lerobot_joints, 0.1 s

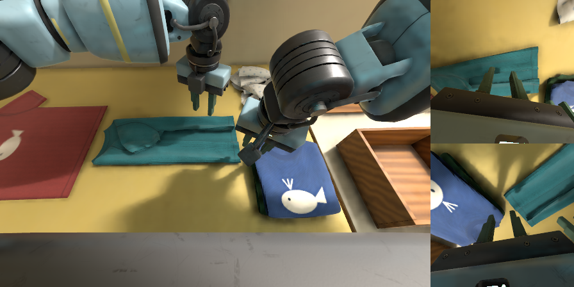R joints 146 32 -104 128 -89 75 -61, 420 -92 74, 18 5 -98, 40 91 12, 33. L joints 135 12 -98 82 -77 90 45, 539 32 74, -6 6 -100, -41 -91 -3, 33. Torso joints 269. Base. Head 0 58. Camera 224 0 395, 53 0 -85, 0 -100 0
{"right_j1.pos": 145.6, "right_j2.pos": 32.2, "right_j3.pos": -104.1, "right_j4.pos": 128.3, "right_j5.pos": -88.9, "right_j6.pos": 75.2, "right_j7.pos": -60.7, "right_grip.pos": 30, "left_j1.pos": 135.3, "left_j2.pos": 12.4, "left_j3.pos": -97.7, "left_j4.pos": 82.2, "left_j5.pos": -77.5, "left_j6.pos": 90.5, "left_j7.pos": 44.8, "left_grip.pos": 30, "t1.pos": 269.4, "forward.pos": 0.0, "left.pos": 0.0, "turn_left.pos": 0.0, "pan.pos": 0.0, "tilt.pos": 58.0}

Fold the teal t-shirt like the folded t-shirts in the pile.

{"right_j1.pos": 144.7, "right_j2.pos": 30.2, "right_j3.pos": -104.7, "right_j4.pos": 128.7, "right_j5.pos": -91.7, "right_j6.pos": 74.1, "right_j7.pos": -65.2, "right_grip.pos": 32, "left_j1.pos": 134.6, "left_j2.pos": 8.2, "left_j3.pos": -98.3, "left_j4.pos": 77.7, "left_j5.pos": -77.2, "left_j6.pos": 90.2, "left_j7.pos": 51.7, "left_grip.pos": 31, "t1.pos": 268.5, "forward.pos": 0.0, "left.pos": 0.0, "turn_left.pos": 0.0, "pan.pos": 0.0, "tilt.pos": 58.0}
